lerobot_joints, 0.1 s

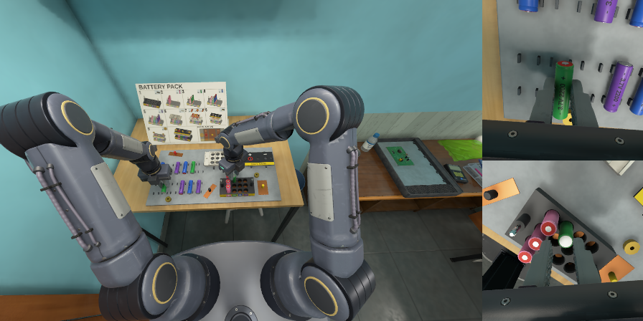R joints -27 51 2 94 -23 48 2, 441 19 94, -3 2 -100, 70 -71 -4, 23. L joints 3 38 -20 106 -12 32 -5, 429 320 43, -2 -2 -100, 5 -100 2, 17. Torso joints 538. Base. Camera 46 0 742, 58 -2 -81, -3 -100 0
{"right_j1.pos": -27.2, "right_j2.pos": 51.3, "right_j3.pos": 2.0, "right_j4.pos": 94.3, "right_j5.pos": -23.5, "right_j6.pos": 47.7, "right_j7.pos": 2.2, "right_grip.pos": 21, "left_j1.pos": 3.3, "left_j2.pos": 38.4, "left_j3.pos": -19.5, "left_j4.pos": 106.2, "left_j5.pos": -12.1, "left_j6.pos": 32.3, "left_j7.pos": -5.1, "left_grip.pos": 15, "t1.pos": 537.6, "forward.pos": 0.0, "left.pos": 0.0, "turn_left.pos": 0.0}

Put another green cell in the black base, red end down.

{"right_j1.pos": -20.0, "right_j2.pos": 50.1, "right_j3.pos": 8.5, "right_j4.pos": 88.4, "right_j5.pos": -12.5, "right_j6.pos": 57.9, "right_j7.pos": -1.5, "right_grip.pos": 26, "left_j1.pos": 1.4, "left_j2.pos": 37.1, "left_j3.pos": -18.5, "left_j4.pos": 103.4, "left_j5.pos": -4.2, "left_j6.pos": 42.3, "left_j7.pos": 3.6, "left_grip.pos": 0, "t1.pos": 537.5, "forward.pos": -0.2, "left.pos": -0.1, "turn_left.pos": 0.0}
